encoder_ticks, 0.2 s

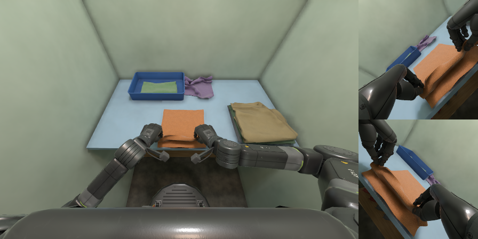R joints 47 49 -85 136 -2 -71 75, 361 -91 61, 27 9 -96, 90 33 28, 0, tips 16 38 125, 22 54 127, 1 51 126, -13 47 122, -28 49 109. L joints 3 26 -35 138 -4 -76 32, 359 96 72, 26 -7 -96, -93 25 -27, 0, tips 14 -41 125, 22 -52 126, 4 -54 125, -13 -47 122, -28 -48 110. Torso joints 311. Base. Head 0 52. Camera 78 -1 594, 60 0 -80, 0 -100 0
2579,2606,1079,3595,2023,1240,2897,0,16,38,125,22,54,127,1,51,126,-13,47,122,-28,49,109,2080,2347,1645,3619,2005,1186,2413,0,14,-41,125,22,-52,126,4,-54,125,-13,-47,122,-28,-48,110,311,0,0,2048,2048,2639

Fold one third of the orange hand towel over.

2576,2607,1079,3597,2026,1240,2897,0,17,60,117,20,41,122,4,46,123,-13,51,122,-28,53,109,2077,2348,1646,3620,2008,1183,2414,0,17,-60,117,20,-42,122,5,-49,123,-13,-51,122,-28,-52,110,311,0,0,2048,2048,2638
